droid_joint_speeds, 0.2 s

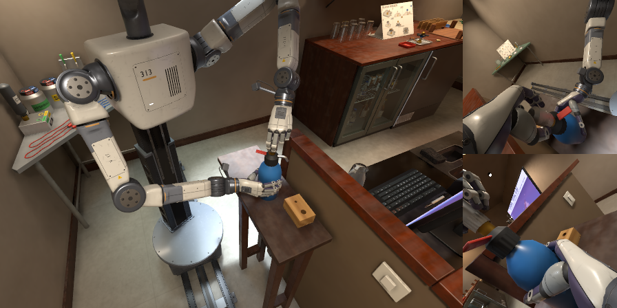R joints 26 7 -84 74 -94 -25 -147, 419 231 109, 0 100 -8, 100 0 0, 89, tips 14 -3 125, 21 104 124, 4 99 126, -12 101 123, -28 105 101. L joints -35 134 5 127 -20 8 115, 422 226 281, 0 0 -100, -52 85 0, 39, tips 15 -19 125, 24 -73 126, 6 -74 125, -10 -40 66, -22 -39 59. Torso joints 844. Base. Camera 812 -323 820, -56 50 -66, 68 73 -3

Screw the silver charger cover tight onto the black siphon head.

[0.00, -0.01, 0.00, -0.01, 0.01, 0.00, -0.02, 0.23, 0.000, 0.000, 0.000, 0.000, 0.000, 0.000, 0.000, 0.000, 0.000, 0.000, 0.000, 0.000, 0.000, 0.000, 0.000, 0.10, 0.46, -0.26, 0.41, 0.66, -1.11, 0.57, 0.69, 0.000, -0.017, 0.000, 0.000, 0.025, 0.000, 0.000, 0.019, 0.000, 0.000, 0.000, 0.000, 0.000, 0.000, 0.000, 0.000, 0.000, 0.000, 0.00]
